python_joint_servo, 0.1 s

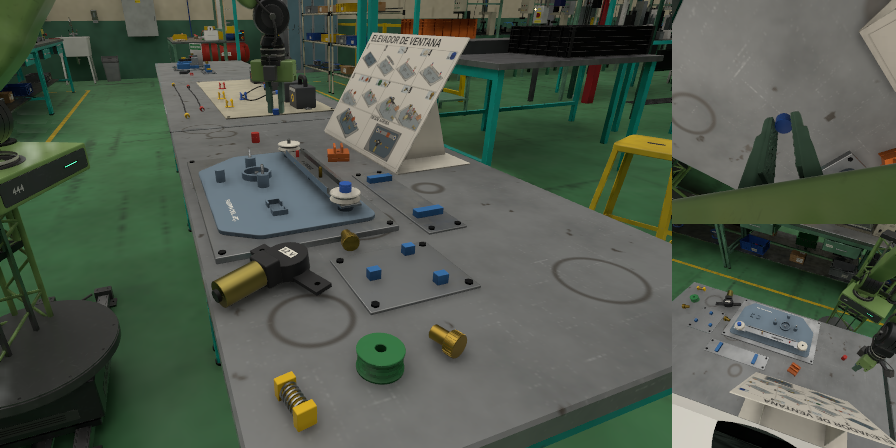R joints -17 33 109 0 39 -69, 760 213 65, 0 0 -100, 100 -8 0, 19. Torso joints 561. Base. Camera 1014 -997 301, -7 90 -42, 100 7 -1
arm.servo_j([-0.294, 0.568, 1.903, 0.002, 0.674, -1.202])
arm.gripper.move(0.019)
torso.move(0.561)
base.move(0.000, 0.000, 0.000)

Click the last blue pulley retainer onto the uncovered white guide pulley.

arm.servo_j([-0.262, 0.547, 1.884, 0.003, 0.715, -1.233])
arm.gripper.move(0.000)
